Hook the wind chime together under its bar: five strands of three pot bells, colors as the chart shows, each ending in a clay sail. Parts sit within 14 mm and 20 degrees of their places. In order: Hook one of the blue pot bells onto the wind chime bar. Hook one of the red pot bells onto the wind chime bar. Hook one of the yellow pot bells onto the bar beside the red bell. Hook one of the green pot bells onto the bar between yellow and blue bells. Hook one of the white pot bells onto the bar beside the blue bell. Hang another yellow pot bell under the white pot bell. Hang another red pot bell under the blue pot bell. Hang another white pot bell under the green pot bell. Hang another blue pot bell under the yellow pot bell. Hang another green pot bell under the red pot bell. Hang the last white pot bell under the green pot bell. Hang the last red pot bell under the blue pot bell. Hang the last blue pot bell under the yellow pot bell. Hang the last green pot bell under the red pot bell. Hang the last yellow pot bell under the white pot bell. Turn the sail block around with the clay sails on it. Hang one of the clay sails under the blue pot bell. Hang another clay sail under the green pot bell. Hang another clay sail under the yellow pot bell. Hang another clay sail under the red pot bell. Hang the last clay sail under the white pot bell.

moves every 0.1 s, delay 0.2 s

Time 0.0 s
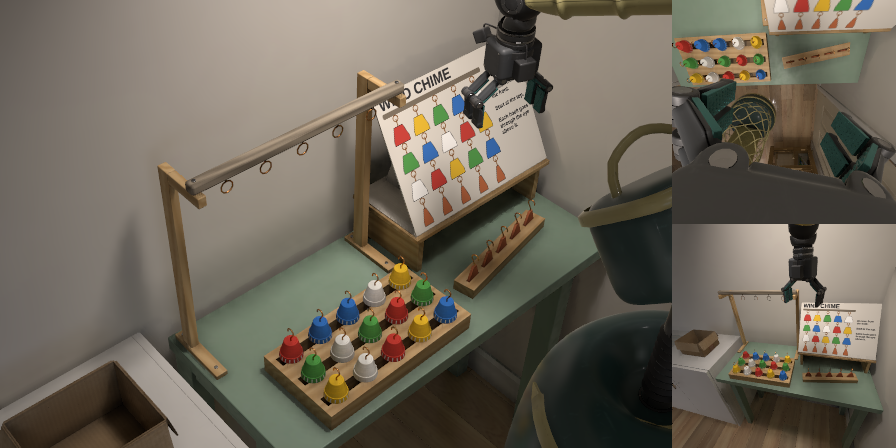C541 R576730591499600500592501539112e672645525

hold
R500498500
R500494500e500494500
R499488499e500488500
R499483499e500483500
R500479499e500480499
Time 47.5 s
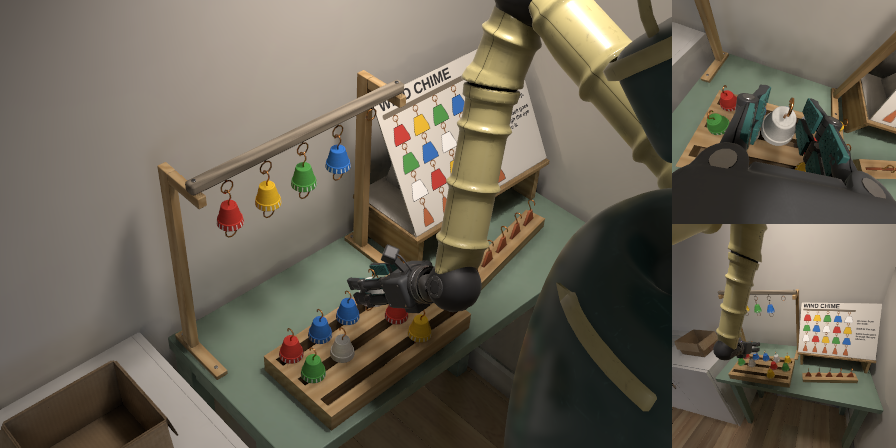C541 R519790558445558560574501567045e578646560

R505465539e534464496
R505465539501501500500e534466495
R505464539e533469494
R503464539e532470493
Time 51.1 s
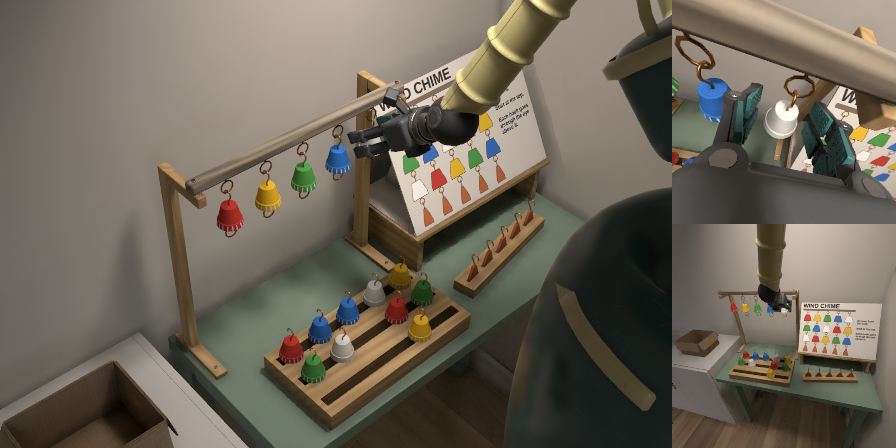C541 R523754601446558561575500567063e610616554

R524530463
R520537465
R518540467
R518541467e490537521
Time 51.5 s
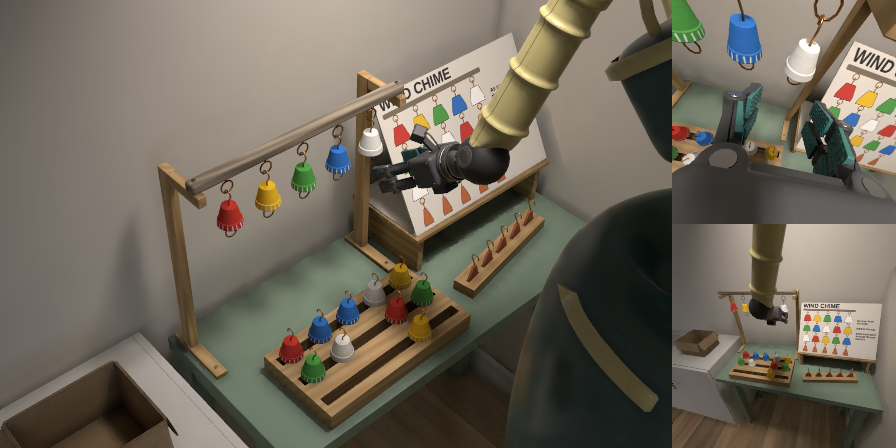C541 R533766586446558561574500567063e610622559

R518540467
R518540467
R518540467
R518540466
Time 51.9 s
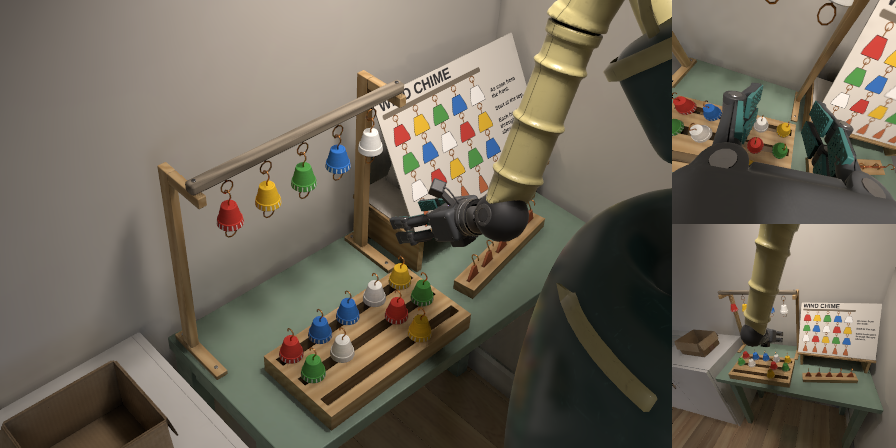C541 R541784572446558561575500567063e604639567

R518540467
R517539468e486553514
R515535471
R512526478500499501500
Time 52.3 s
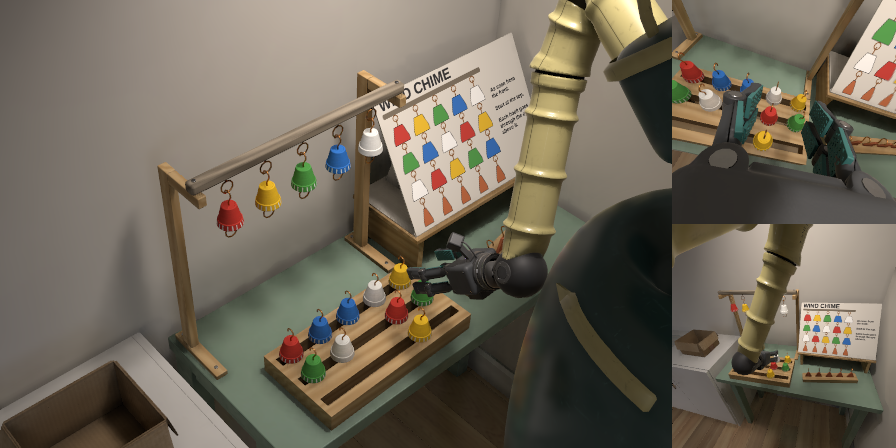C541 R549803556446558561575499567063e597661574

R507516486
R503507493
R501502498
hold
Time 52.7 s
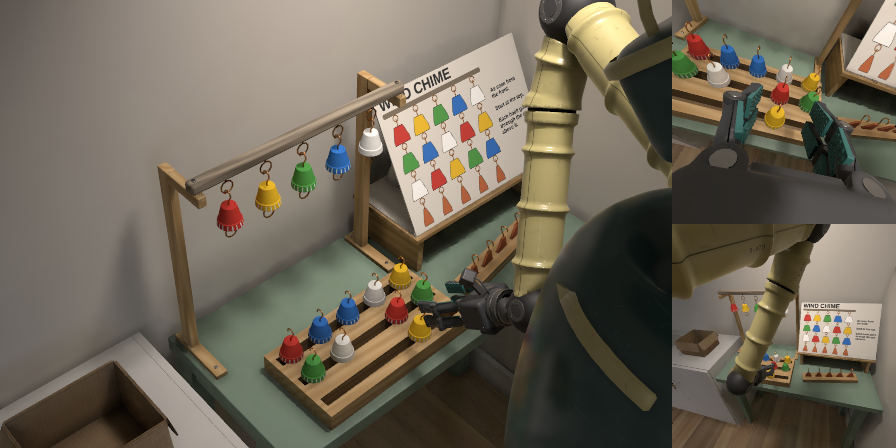C541 R552809551445557561574500567063e594673576

R500500500
R500501500
R497505502
R494512506
R489523511
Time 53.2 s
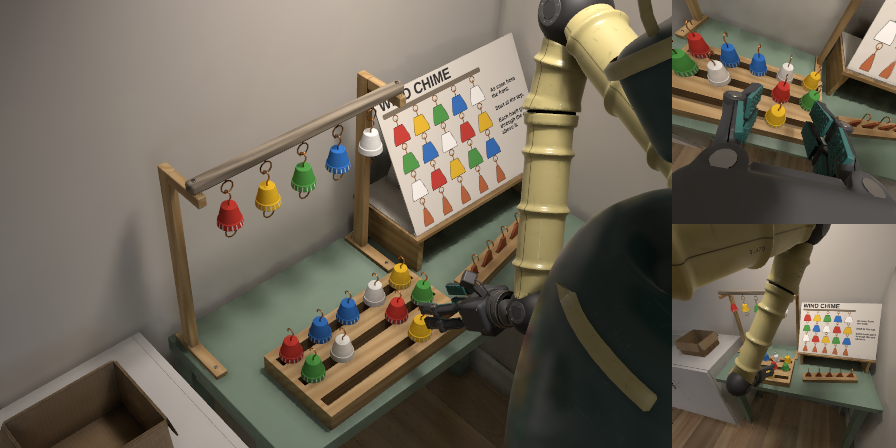C541 R552811551445558561574500567063e594674576

R486531514
R486532514
R487527512
R491518508
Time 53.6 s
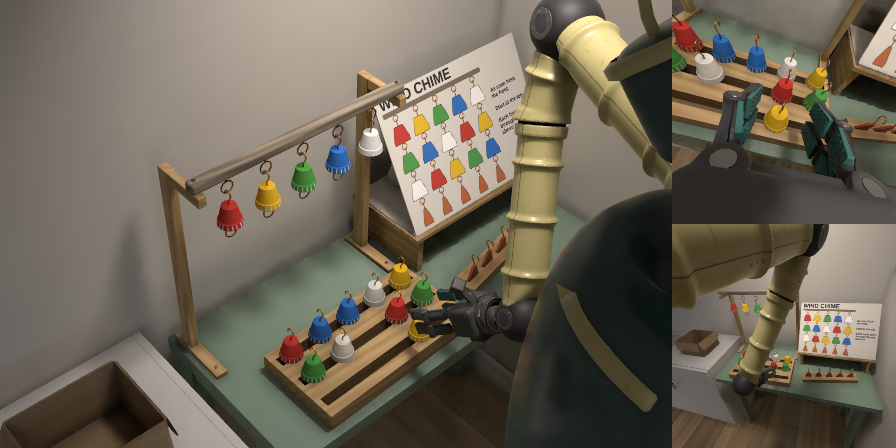C541 R547821556445557561574500567063e590684576

R495512505
R497507503
R498504502
hold
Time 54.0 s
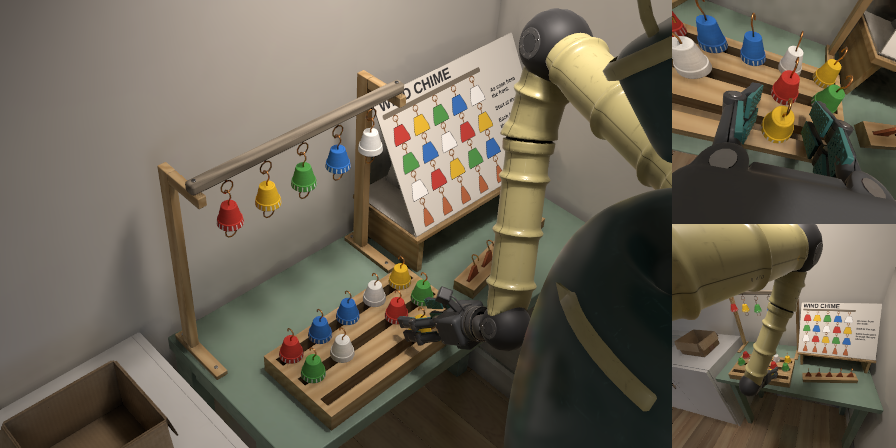C541 R543829560445557561574500567063e589689576

hold
R500500500500500500473
hold
hold
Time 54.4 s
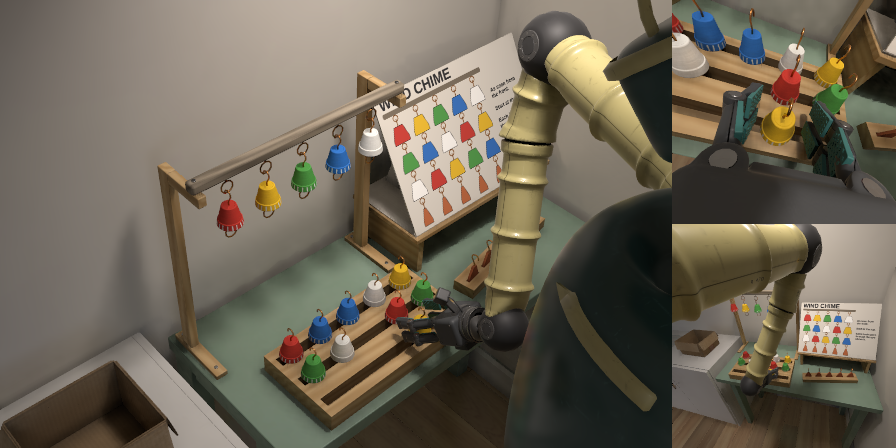C541 R543830560445558561574500567063e588689576

hold
hold
hold
R500492500e503492501
R499482500e506484501
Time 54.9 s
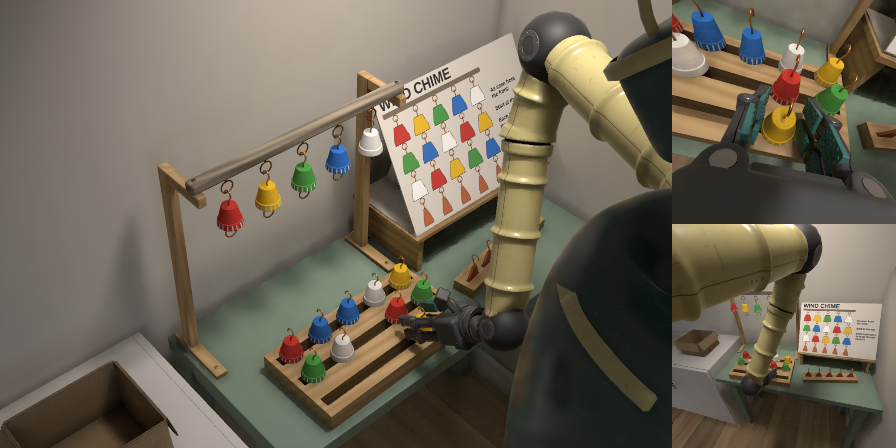C541 R543830560445558561574500567045e588689576

R497468503e508467500
R496457508e509454497
R493452514e512446495
R489451520e515445493
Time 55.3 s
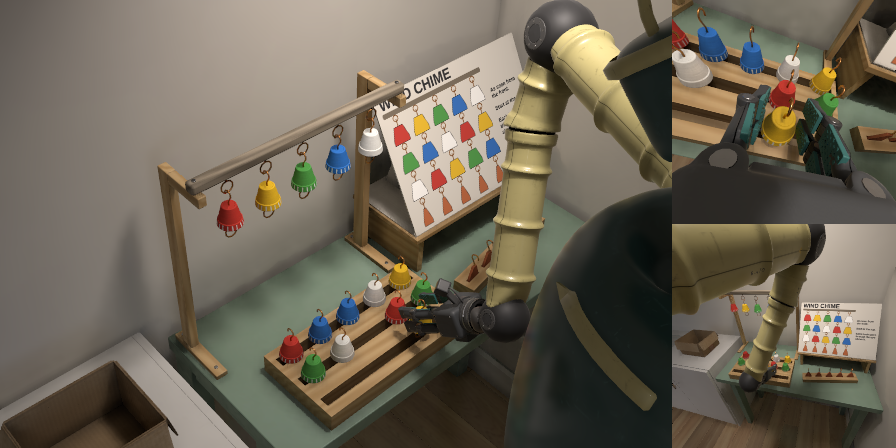C541 R542819562445558560574500567045e592675575

R487455527e516448491
R485458532500501499500e516452489
R482462535
R481466537
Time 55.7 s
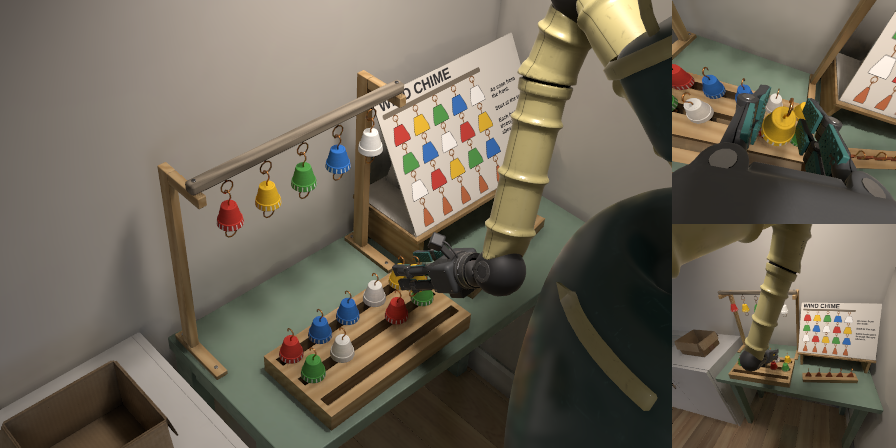C541 R538799572445558561574500567045e599652571

R480468540
R479469540
R479472539
R480475536
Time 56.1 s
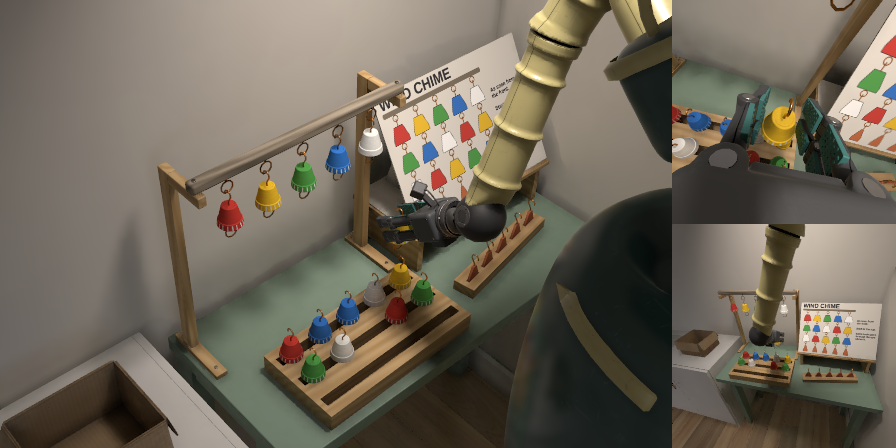C541 R528782591446558561574500567045e603638566

R484482526
R490488516
R496495507
hold
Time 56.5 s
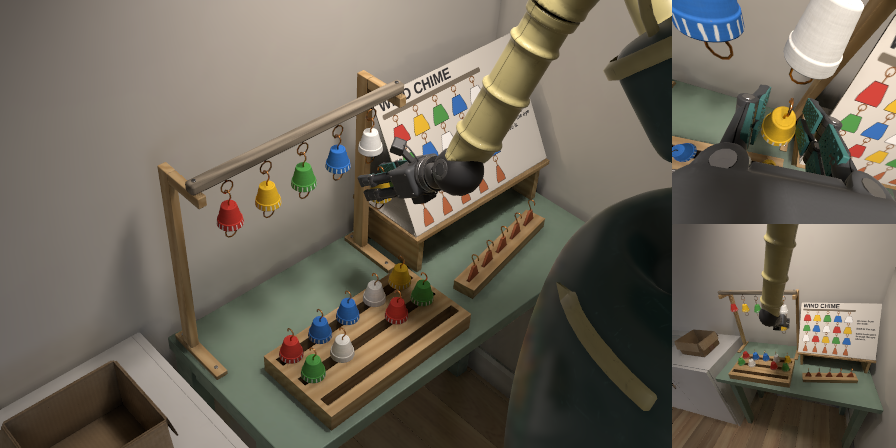C541 R522774603446558561574500567045e603632563

hold
hold
R498500503501500501500
R496500506
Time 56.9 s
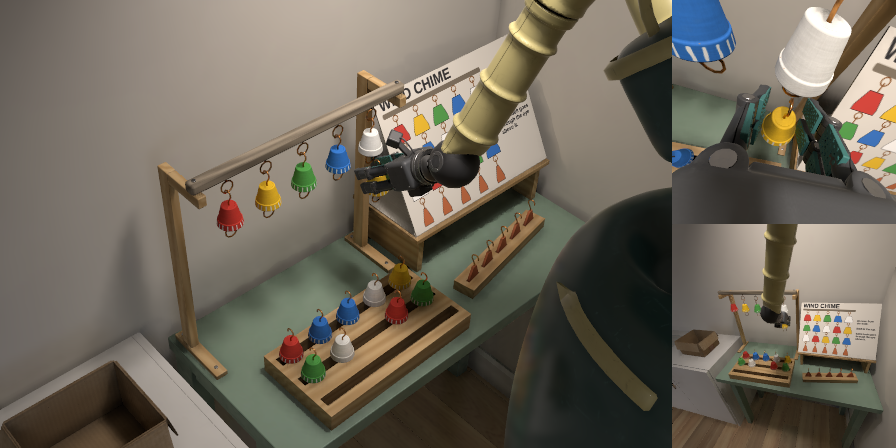C541 R521774604446558561575500567045e603632563

R495500508
R493500508e500504502
R494501506
R496502503
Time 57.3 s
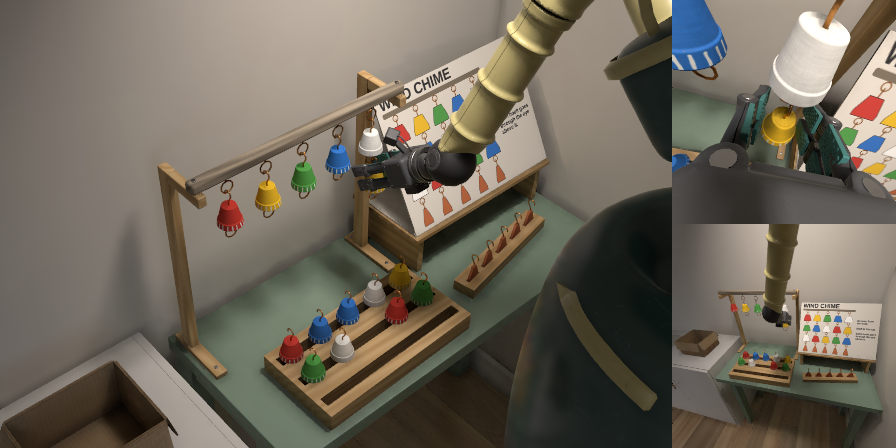C541 R519774607445557561575500567045e603634564

R498504501
R499506501
R500507500
R500506500500500500518
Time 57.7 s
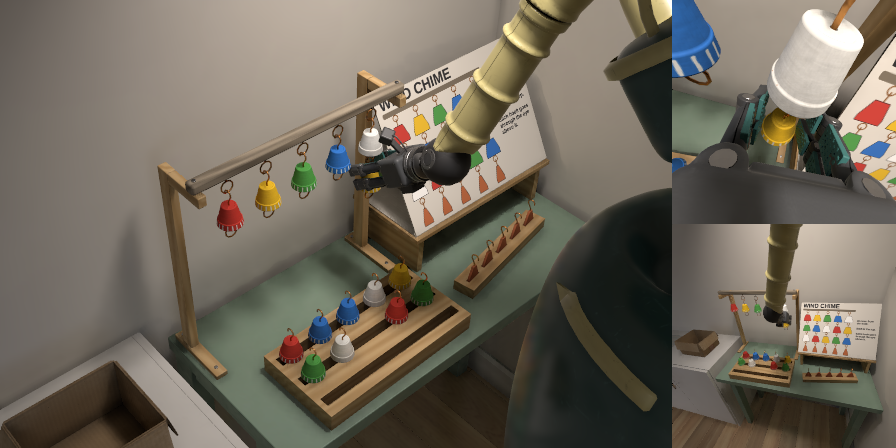C541 R518776608445557561575500567045e602636565

hold
hold
hold
hold
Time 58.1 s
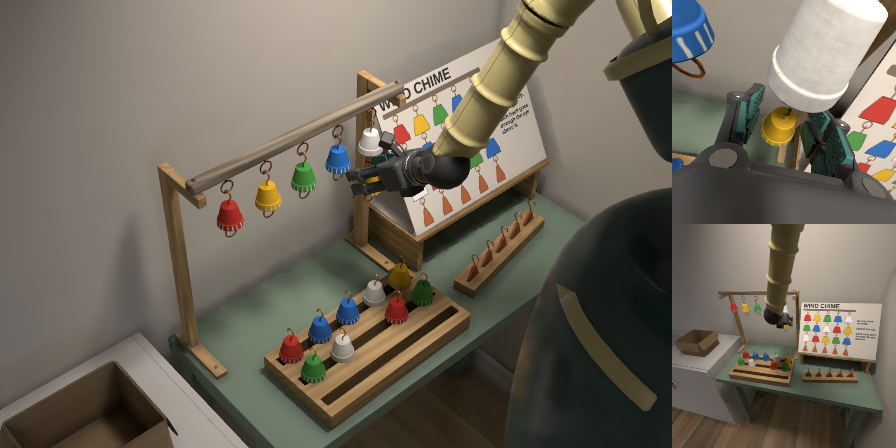C541 R518777608445557561575500567063e602637566

hold
R505500494
R511500487
R519502477
R525506468
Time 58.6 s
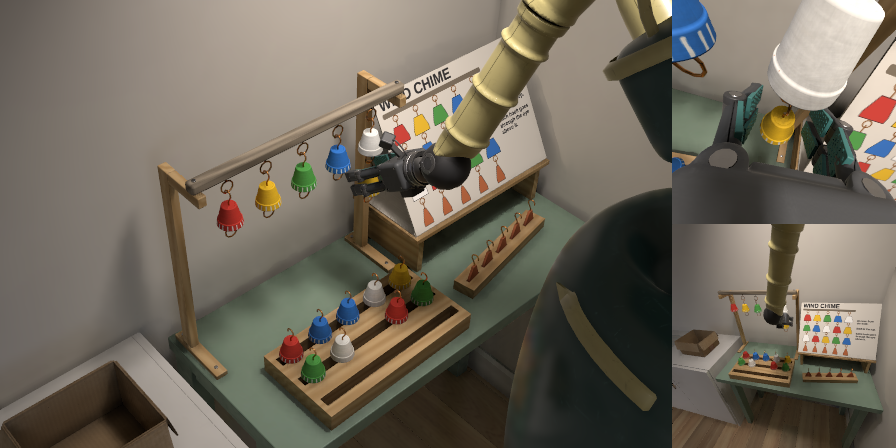C541 R520778607445557561575500567063e603637565

R524515464
R521525462
R517532462e493529512
R514534463
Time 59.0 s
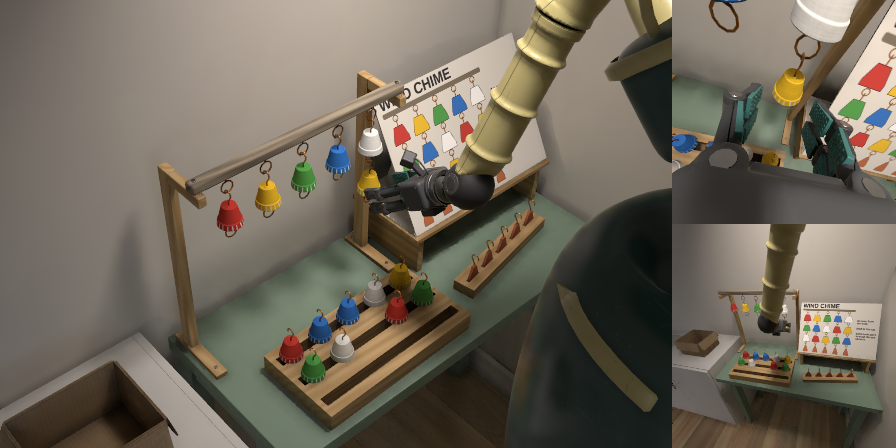C541 R531784590445557561575500567063e604640567

R514535463
R514535462
R513533464
R511530468
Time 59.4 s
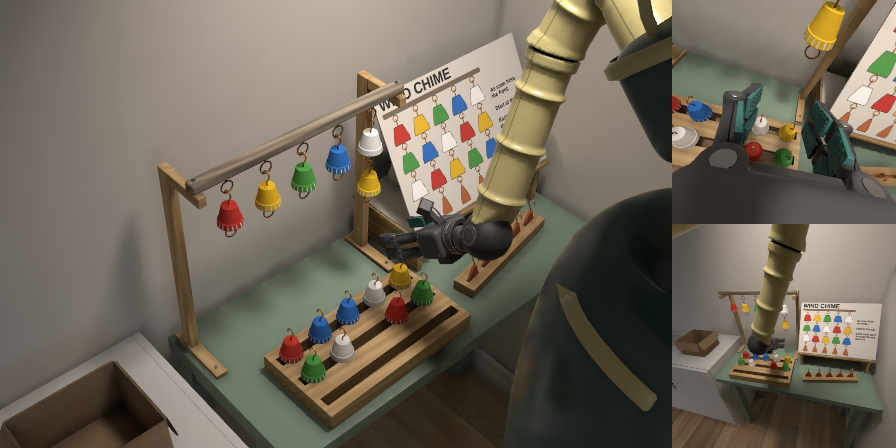C541 R537799574446557561575500567063e598656572

R509522477
R506514485
R503507493
Re503504502
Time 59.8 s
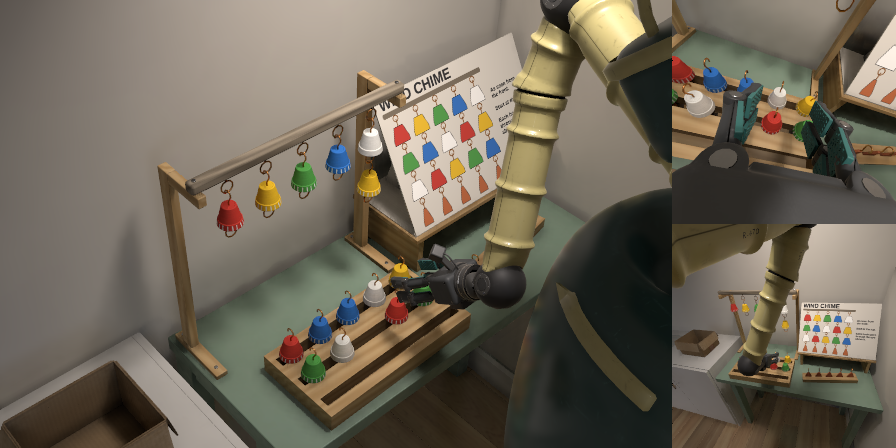C541 R541809563446557562575499567063e593668574

R500500499
hold
R499500500
R497505502
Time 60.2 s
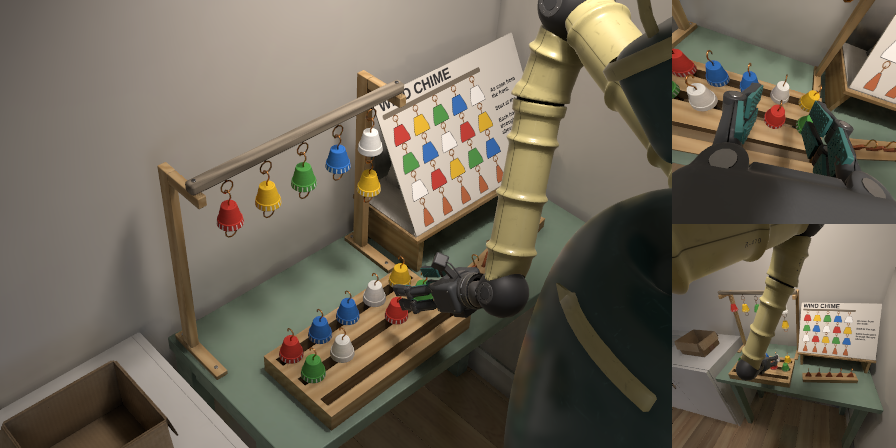C541 R541810563445557561575499567063e593669575

R494512505499499500500
R489523510
R485530515
R486531514
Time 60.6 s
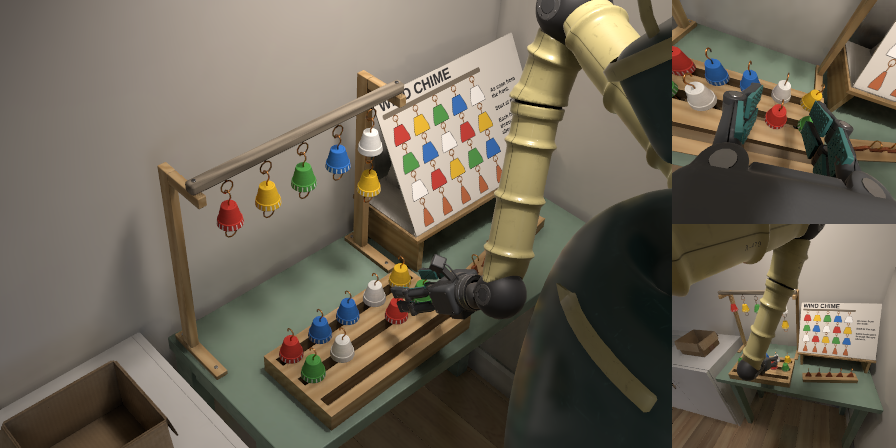C541 R538816565445557561574500567063e592674575

R488526512
R492518508
R495511505
R496506503
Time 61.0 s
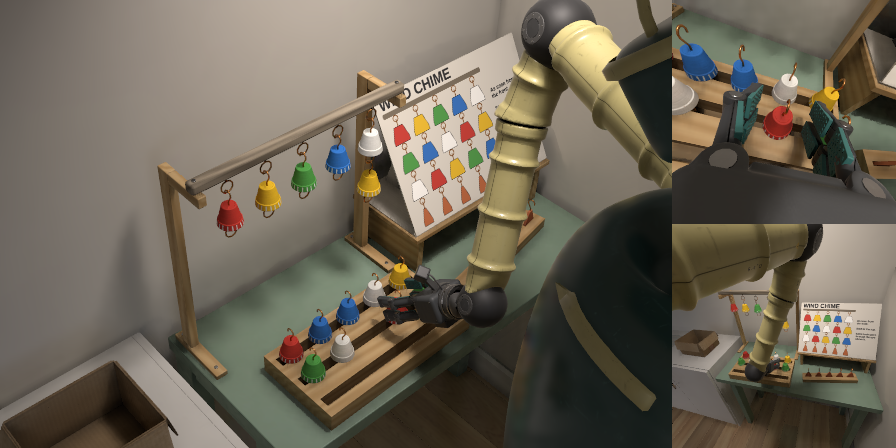C541 R533827571445558560574500567063e588684575

R497504501
R499502500
hold
R500500500500500500473
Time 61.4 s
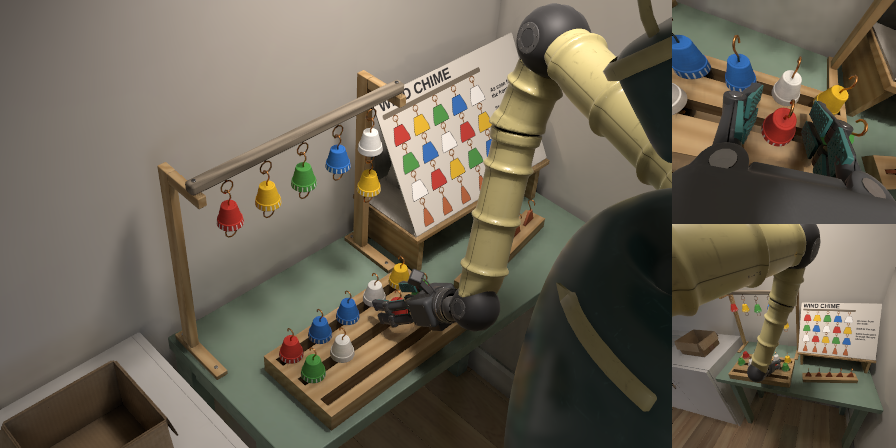C541 R532830572445558560574500567063e587685575

hold
hold
R500500499
hold
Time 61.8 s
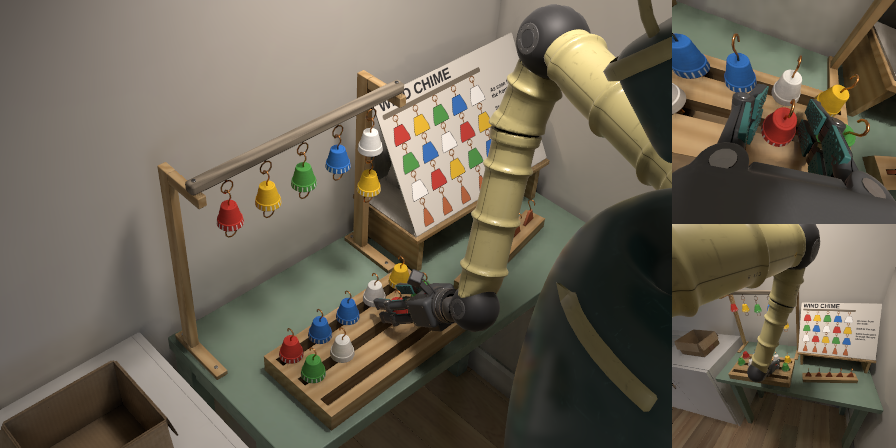C541 R532830572445558561574500567045e587686575

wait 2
R500492500
R499482500
R496468502e507469499
R492456505e510458497
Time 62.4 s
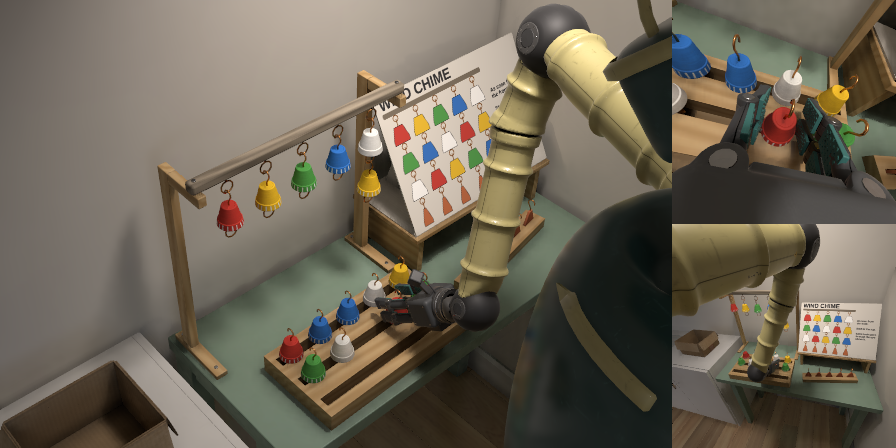C541 R532827572445558560574500567045e588682575

R487451508
R483450510
R478451513
R474454515
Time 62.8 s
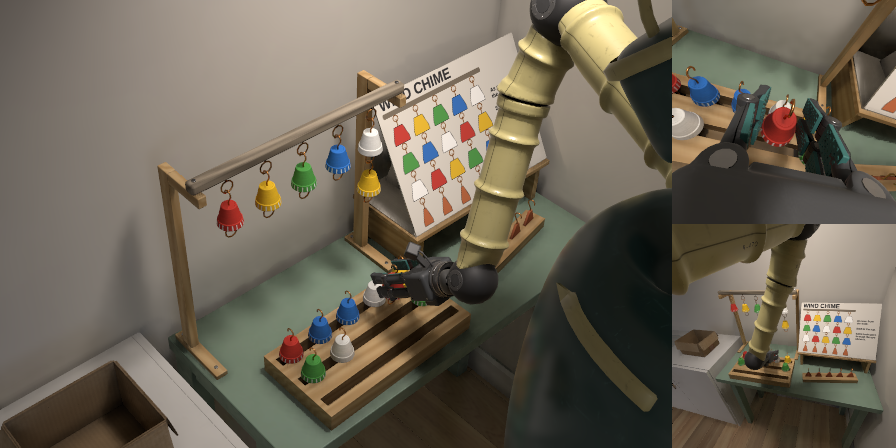C541 R528808574445558560574500567045e591662572

R471456517
R470457518
R472460519e502467485
R475464520
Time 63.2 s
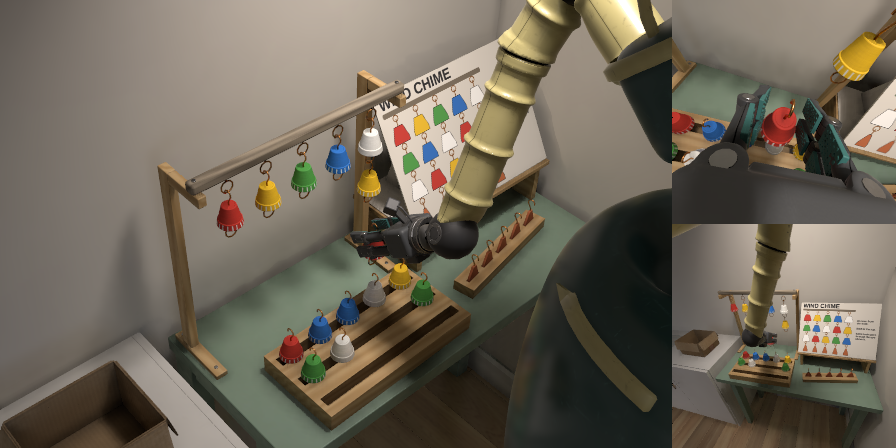C541 R514786582445558560574500567045e590643564

R482474516
R489484511
R495493505
R498497501
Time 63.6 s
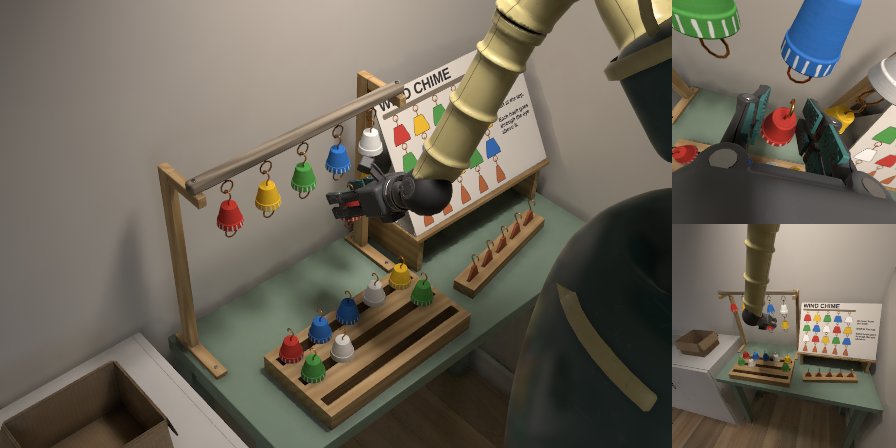C541 R506774590445558560574500567045e591634559

R500499500
hold
R499500500
R497500504500501500500
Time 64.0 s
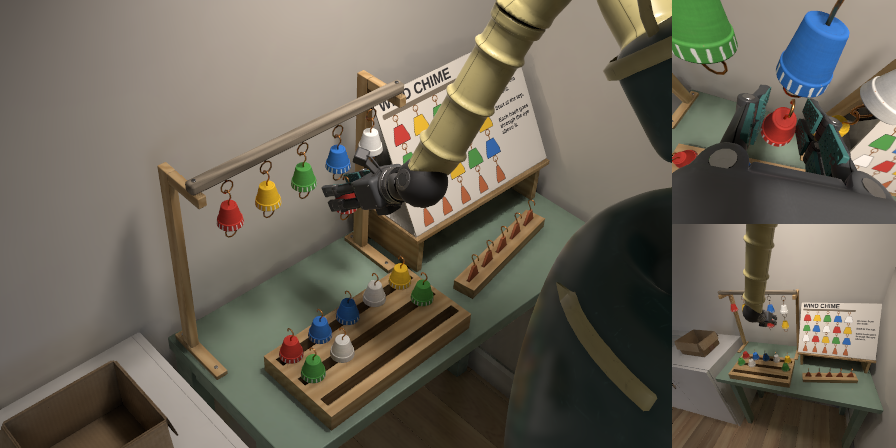C541 R506773590445558560574500567045e591633559

R495501507
R494501508
R493501508
R494501506
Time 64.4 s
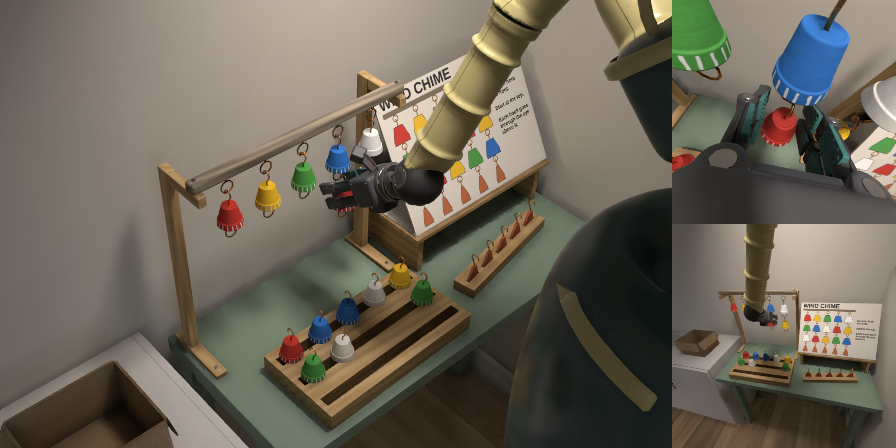C541 R504774593445558561574500567045e590634559

R496502503
R498505501
R500507501
R500506501
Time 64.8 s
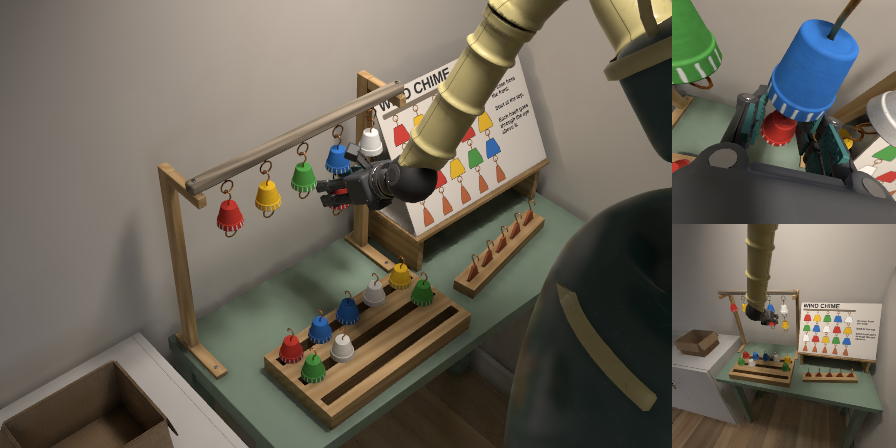C541 R502776595445558561575500567045e588636559

R500504500501500500518
R500502499
hold
hold
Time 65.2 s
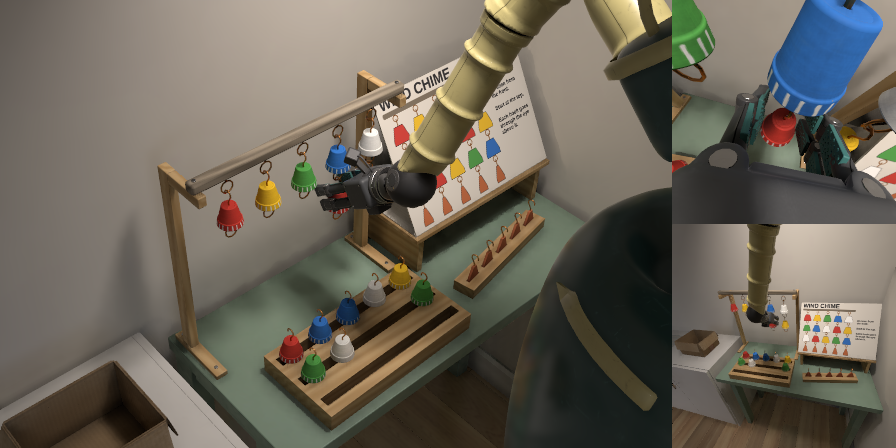C541 R502777595445557561575500567061e588638560

hold
hold
R505500494
R511500487
R520503479
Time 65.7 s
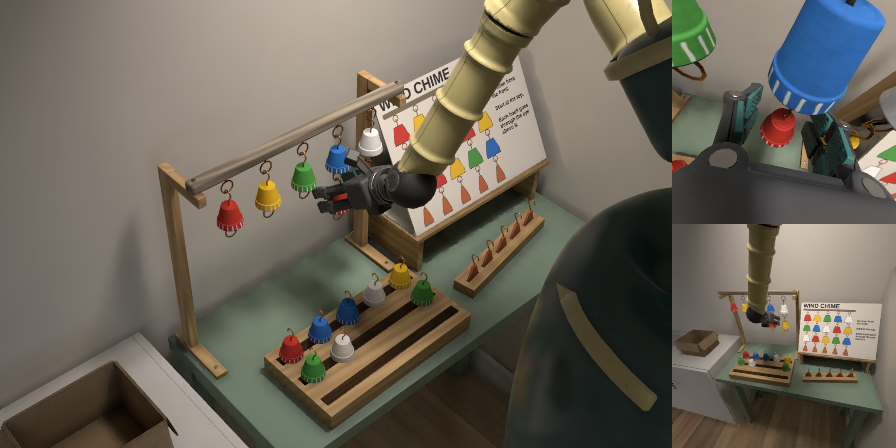C541 R503777594445557561575500567063e588637560

R528509472e510504507
R530521474
R528532480
R526540485
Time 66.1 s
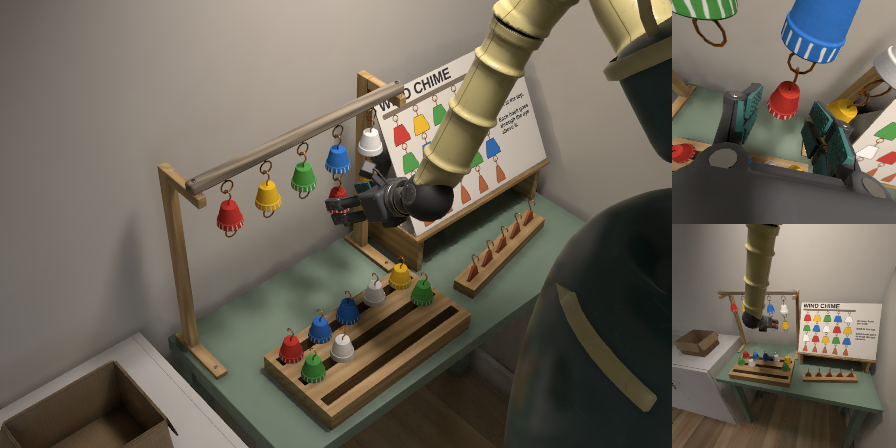C541 R514782583445557561575500567063e591640563

R525544487
R524544487
R522539488e503540515
R516529492e504530511
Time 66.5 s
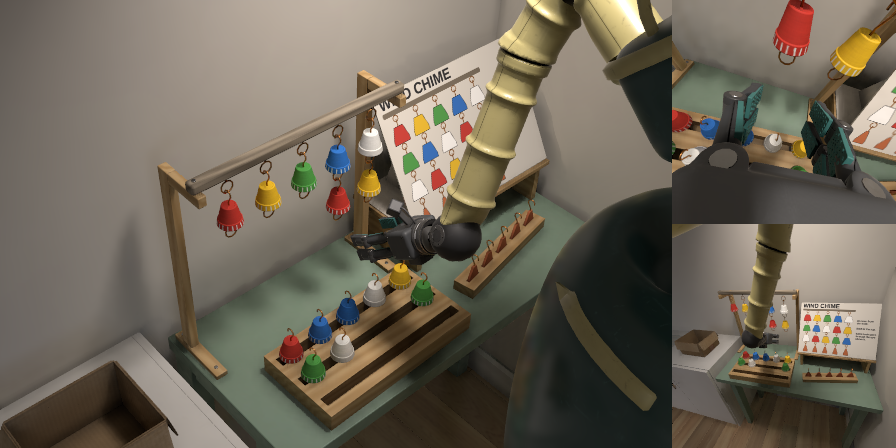C541 R524798578445557561575500567063e590657570

R510518495e501518506
R504508497e499509502
Re500502501
R500500499
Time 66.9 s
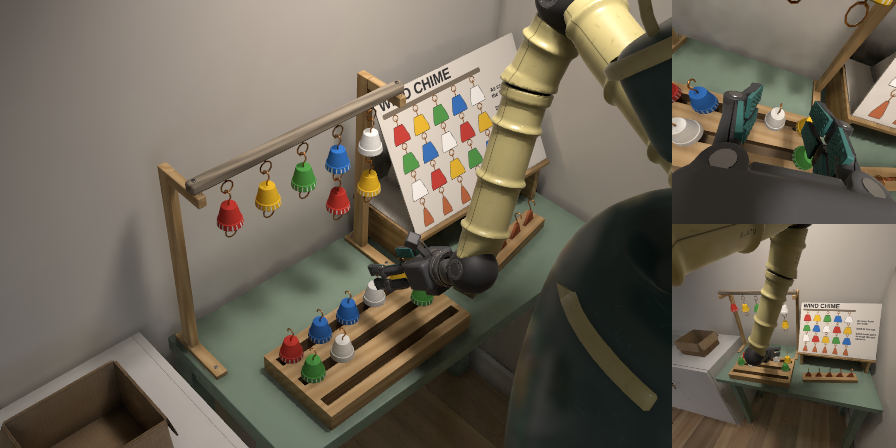C541 R530810574445557561575500567063e591666573

R500500500499500500500
hold
hold
R498505502
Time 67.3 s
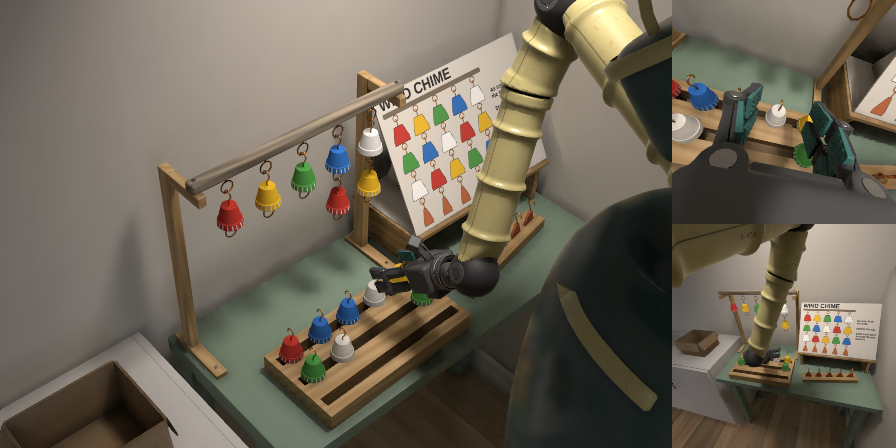C541 R530810574445558561575500567063e592666573

R495512506
R489522511500499500500
R485531515
R486531514
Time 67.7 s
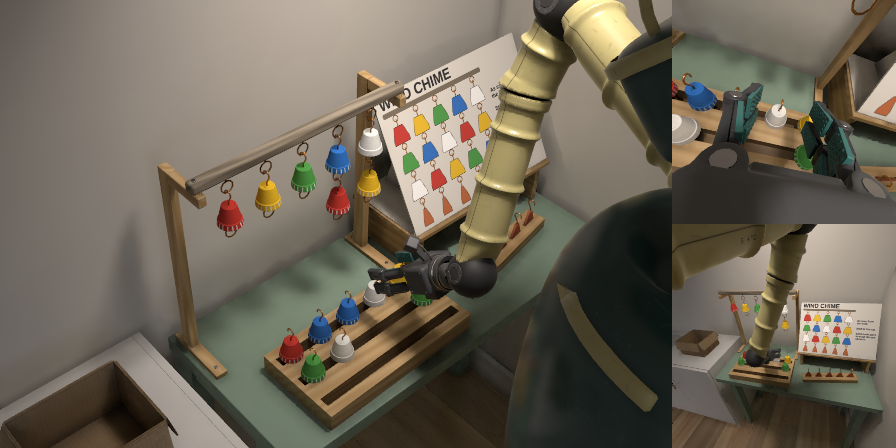C541 R528813576445557561574500567063e590671574

R489526512
R492518508
R495512505
R497507503
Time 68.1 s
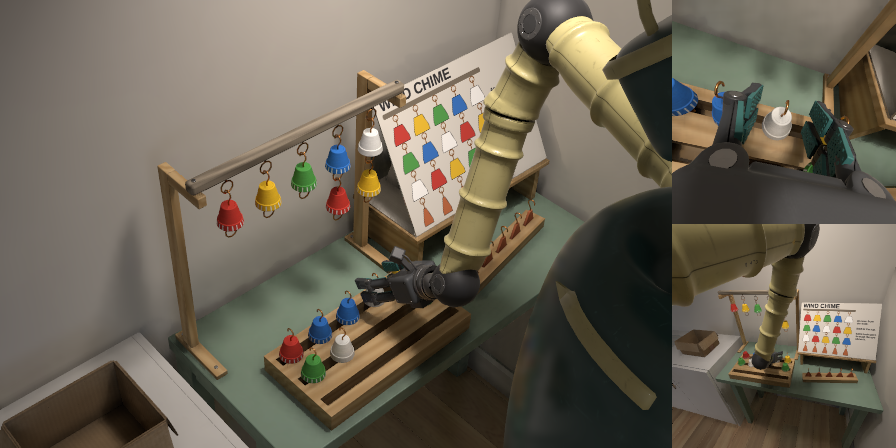C541 R522827583445557561574500567063e586682574

R498504502
hold
hold
R500500499500500500473
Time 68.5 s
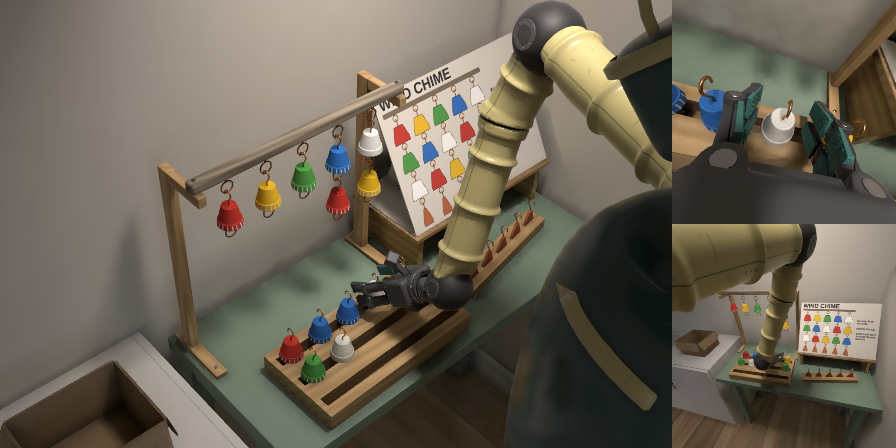C541 R521829584445557560574500567063e585684574

hold
hold
hold
hold
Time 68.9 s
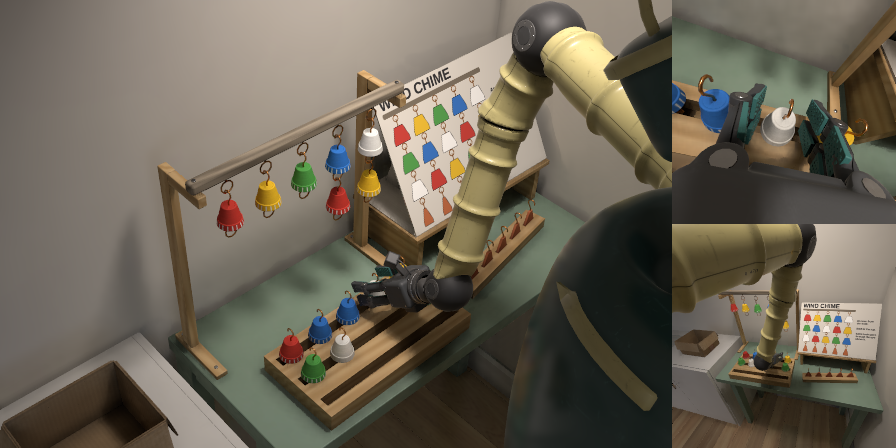C541 R521829584445557560574500567044e585684574

hold
R500492500
R499482499
R495467497
R492455493e502459493
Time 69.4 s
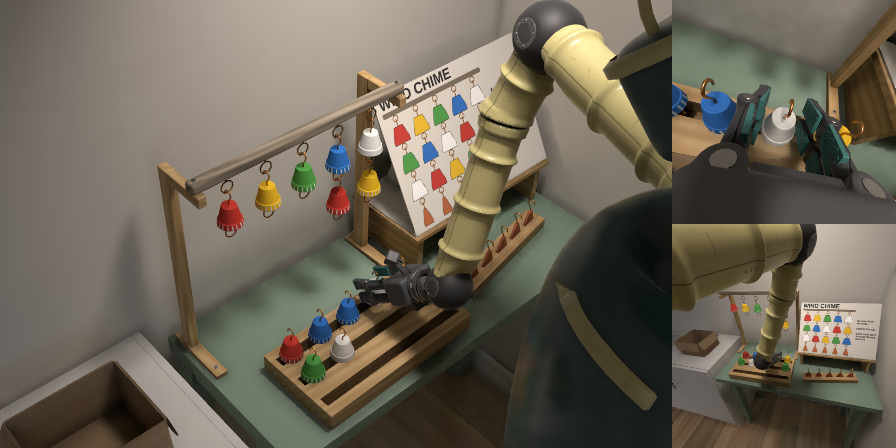C541 R521826584445557560574500567044e586680574

R486450489e500455490
R481451485e495456486
R476453482e488458481
R472456481e486462479
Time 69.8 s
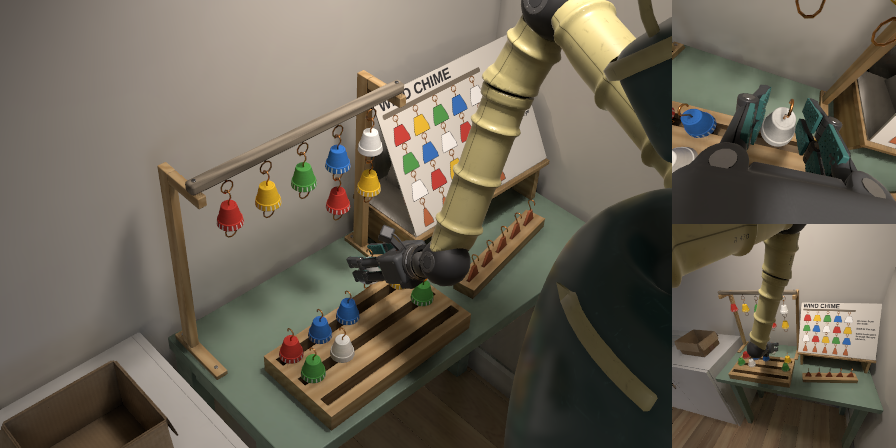C541 R514803578445558560574500567044e585661569

R468456486e486462477
R466457493e487463476
R466460500e491467478
R467464505e493472480
